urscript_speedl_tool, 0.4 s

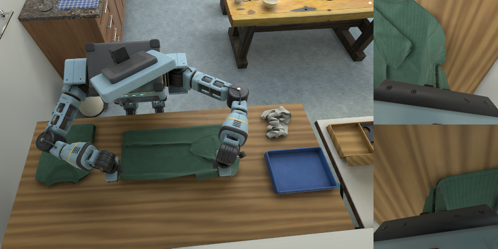R -345 1100 314, 1 100 -5, -10 5 99, 5. L 166 1009 318, 0 100 0, 9 0 -100, 4. Base. Camera 1172, 1 87 49, 100 -1 0

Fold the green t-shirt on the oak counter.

speedl(in_tool([0.002, 0.038, -0.015, 0.08, -0.01, 0.00]), a=5) # right
rq_move(255) # right
speedl(in_tool([-0.001, -0.121, -0.032, 0.00, 0.00, 0.00]), a=5) # left
rq_move(255) # left
set_base([0.000, 0.000, 0.000])
